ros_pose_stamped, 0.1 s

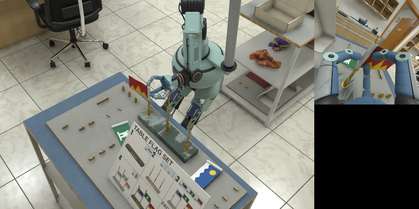R 440 177 1036, 99 -15 -3, -15 -99 1, 28, tips 0 -22 133, 19 11 133, -19 11 132. Base. Camera 1137 1021 2137, -45 -51 -73, -76 65 2
pose: {position: {x: 0.4399, y: 0.1770, z: 1.0361}, orientation: {x: 0.715, y: -0.050, z: 0.695, w: 0.057}}
gripper: {position: 0.0282}
thumb: {thumb_x: 0.0000, thumb_y: -0.0221, thumb_z: 0.1326}
index: {index_x: 0.0192, index_y: 0.0112, index_z: 0.1327}
middle: {middle_x: -0.0190, middle_y: 0.0110, middle_z: 0.1325}
base: {forward: 0.0000, left: 0.0000, turn_left: 0.000}

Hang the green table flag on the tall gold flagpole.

pose: {position: {x: 0.4350, y: 0.1771, z: 1.0371}, orientation: {x: 0.715, y: -0.050, z: 0.695, w: 0.057}}
gripper: {position: 0.0287}
thumb: {thumb_x: 0.0000, thumb_y: -0.0224, thumb_z: 0.1328}
index: {index_x: 0.0190, index_y: 0.0111, index_z: 0.1325}
middle: {middle_x: -0.0193, middle_y: 0.0111, middle_z: 0.1326}
